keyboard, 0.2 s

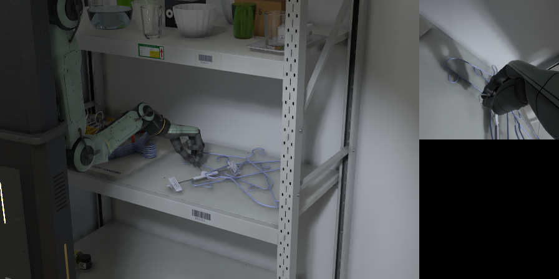R -61 846 2109, 34 94 1, 78 -29 56, 0, tips 20 51 147, 30 62 149, 8 61 149, -13 51 68. Base. Camera 901, 0 35 94, 100 1 0

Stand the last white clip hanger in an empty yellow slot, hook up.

> d1 r1 s1
